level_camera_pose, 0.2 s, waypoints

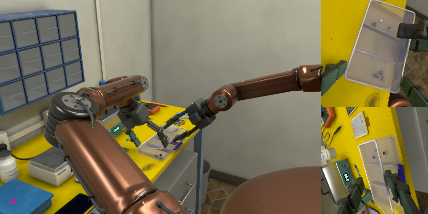R 42 546 1029, -64 67 37, 58 74 -33, 50. L -43 569 974, 39 91 18, 84 -26 -48, 118. Camera 620, -1 39 92, 100 1 0
R510637507436567537558574467050 L489642494539591518584474452118

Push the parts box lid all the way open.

L489642493539591517583474451131
